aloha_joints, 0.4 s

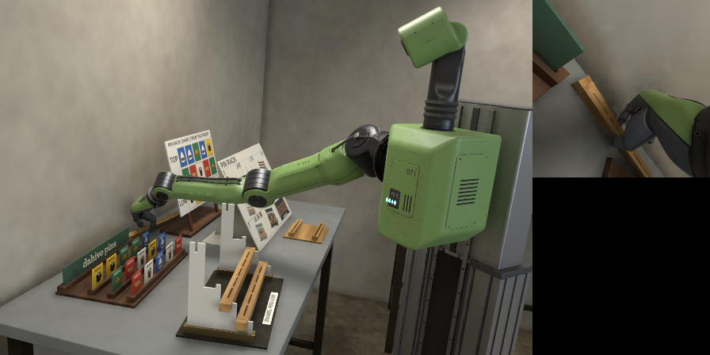R joints 37 51 39 -56 15, 448 -761 20, -34 -35 -87, 65 -76 6, 5, tips 20 29 126, 20 64 126, 6 34 76, -9 33 68. Torso joints 628. Base. Camera 837 669 552, -48 -84 -23, -87 48 7
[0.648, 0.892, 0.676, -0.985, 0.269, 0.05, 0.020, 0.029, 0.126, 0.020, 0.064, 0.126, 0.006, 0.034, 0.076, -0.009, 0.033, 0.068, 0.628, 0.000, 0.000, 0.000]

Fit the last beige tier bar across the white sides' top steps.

[0.660, 0.878, 0.685, -0.997, 0.275, 0.00, 0.023, 0.038, 0.124, 0.020, 0.055, 0.124, 0.006, 0.034, 0.077, -0.009, 0.033, 0.068, 0.627, 0.000, 0.000, 0.000]
